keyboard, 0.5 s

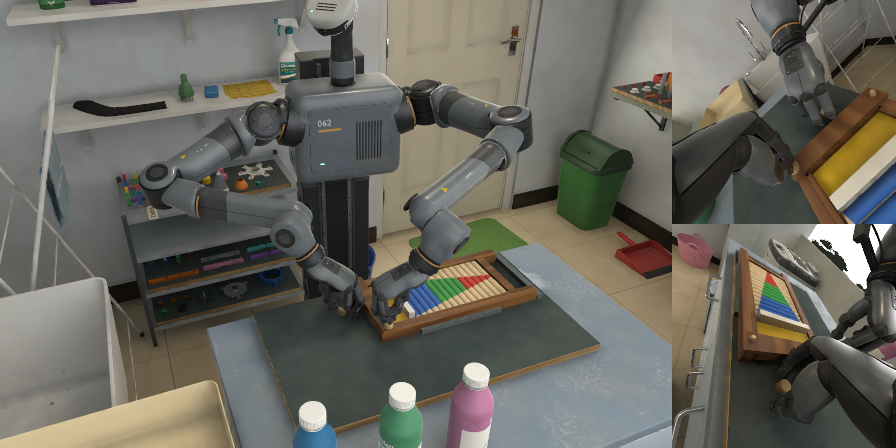R -8 834 1020, 0 100 -1, 96 0 -28, 29, tips 17 24 123, 26 70 125, 6 70 124, -13 41 66. L 93 785 928, -1 100 -1, 98 1 22, 0, tips 16 -41 123, 24 -51 124, 6 -50 123, -13 -41 60. Base. Camera 1748, -1 52 86, 100 2 0

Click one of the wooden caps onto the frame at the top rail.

R> x1 L> a1 r3
